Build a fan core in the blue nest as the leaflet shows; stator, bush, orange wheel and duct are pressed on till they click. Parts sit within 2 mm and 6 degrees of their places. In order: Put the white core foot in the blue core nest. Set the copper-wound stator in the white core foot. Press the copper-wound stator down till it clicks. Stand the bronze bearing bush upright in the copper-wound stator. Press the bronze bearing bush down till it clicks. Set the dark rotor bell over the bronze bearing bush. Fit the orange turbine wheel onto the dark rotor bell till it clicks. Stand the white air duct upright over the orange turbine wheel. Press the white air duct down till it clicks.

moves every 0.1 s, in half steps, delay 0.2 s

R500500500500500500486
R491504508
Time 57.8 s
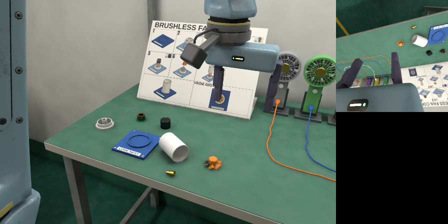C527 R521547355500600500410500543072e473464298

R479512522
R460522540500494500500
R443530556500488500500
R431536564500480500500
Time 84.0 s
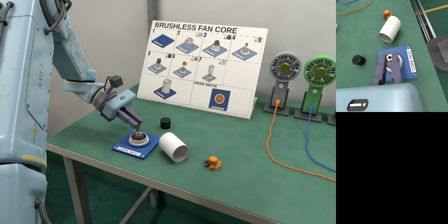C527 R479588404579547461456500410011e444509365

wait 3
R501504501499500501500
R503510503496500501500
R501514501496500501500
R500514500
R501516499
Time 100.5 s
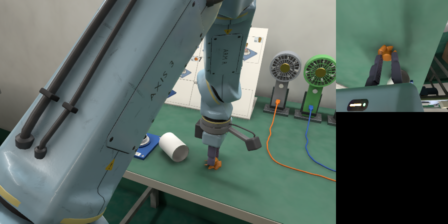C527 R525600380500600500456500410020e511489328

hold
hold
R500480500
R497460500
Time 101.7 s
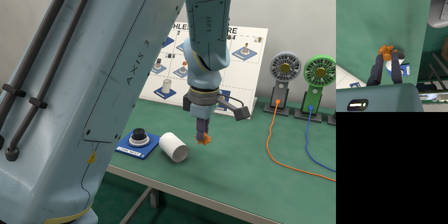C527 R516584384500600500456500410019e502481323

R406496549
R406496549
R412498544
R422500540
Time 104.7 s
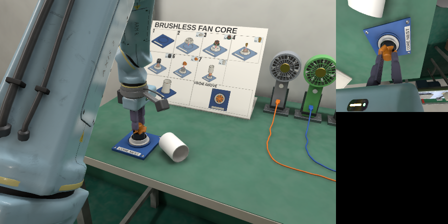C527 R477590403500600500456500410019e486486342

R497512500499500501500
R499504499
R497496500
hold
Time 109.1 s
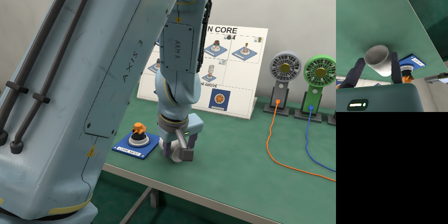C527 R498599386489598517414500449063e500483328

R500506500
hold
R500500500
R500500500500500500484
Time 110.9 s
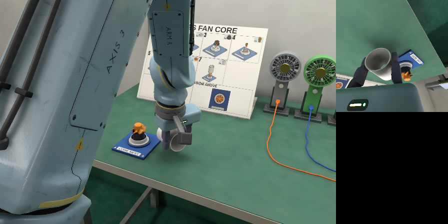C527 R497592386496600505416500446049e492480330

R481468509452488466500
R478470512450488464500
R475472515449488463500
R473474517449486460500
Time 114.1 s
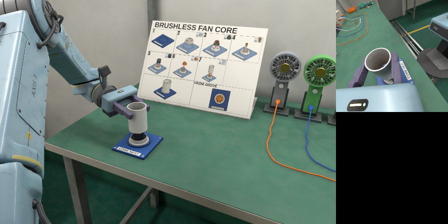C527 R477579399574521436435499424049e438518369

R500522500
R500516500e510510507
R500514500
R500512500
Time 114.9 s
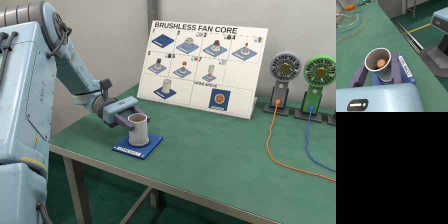C527 R477587399574521436435499424049e440522371

hold
hold
hold
hold
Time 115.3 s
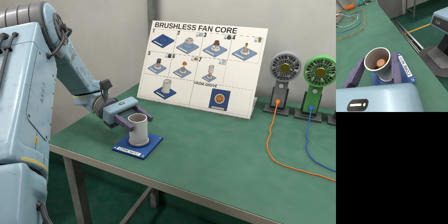C527 R477587399574521436435499424059e440522371

hold
R499486499
R497472497
R497464497
R497468503
R497482511
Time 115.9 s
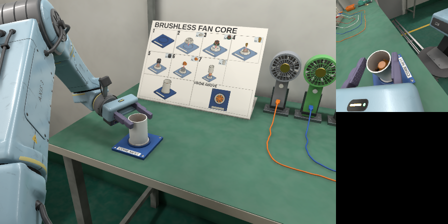C527 R476583399574521436435499424059e439519370

R496496520
R498502515
R498500504
hold
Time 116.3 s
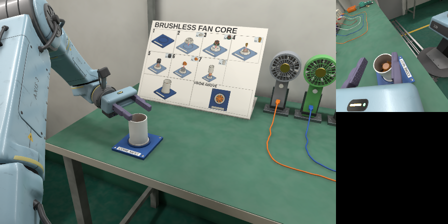C527 R476580401574521436435499424059e438520370

R500500500500500500481
hold
hold
hold
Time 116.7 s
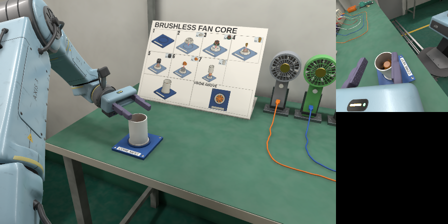C527 R476580402574521436434499424056e437520370

hold
R500504500
R500508500
R501512499498500504500
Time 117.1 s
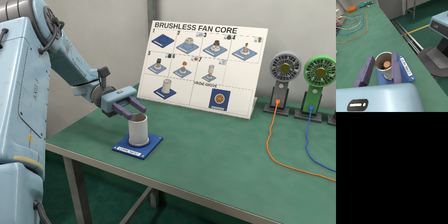C527 R476580402574521436434499424040e437520370

R501514499498500507500
R501518499498502507500
R501520499498502507500
R500520497498500507500
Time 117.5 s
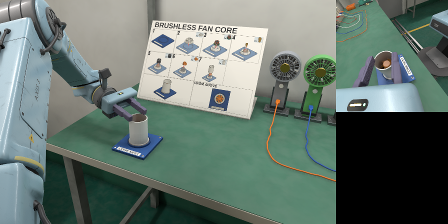C527 R476581402573522436435498424040e438521370

hold
R501512499497500503500
R501504499499500499500
R501494499499500499500
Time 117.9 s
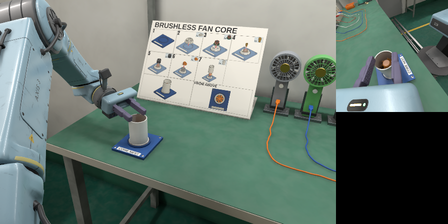C527 R476581402573523436435498424039e438521370

R500486500
R500488500500500500500
hold
hold
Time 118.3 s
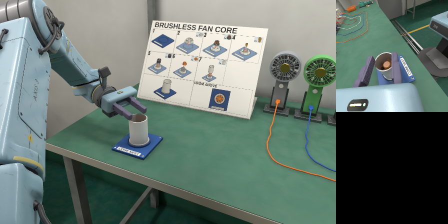C527 R476579402574521436434499425040e437520370

R497482503
R494466505500500500532
R488464508
R484470515
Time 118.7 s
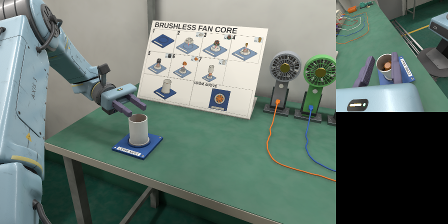C527 R476577402574521436434499425041e437519369

R477474522
R472480526
R469484526
R471486527
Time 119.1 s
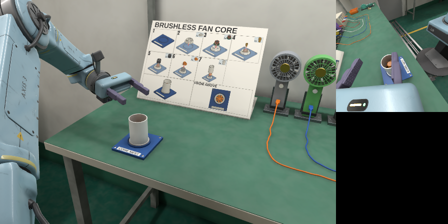C527 R471570406574521436434499425072e433519368

R477492522
R484496515
R491496508
hold
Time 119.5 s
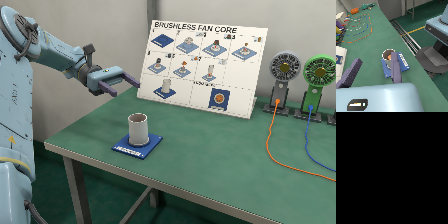C527 R465568411574521436434499425072e427525369

hold
hold
hold
hold
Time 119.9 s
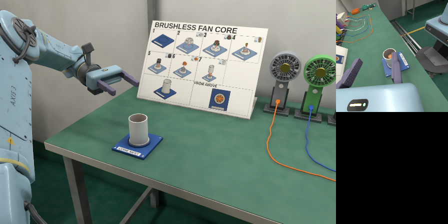C527 R465567411574521436434499425072e426527369

hold
hold
hold
hold
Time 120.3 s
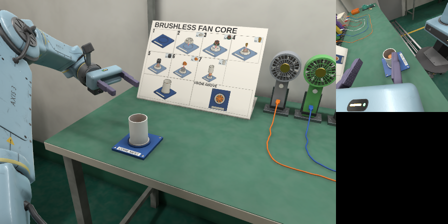C527 R465567411574521436434499425072e426527369

hold
hold
hold
hold
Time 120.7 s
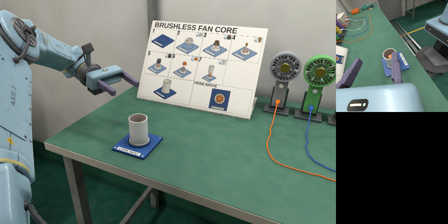C527 R465567411574521436434499425072e426527369

done
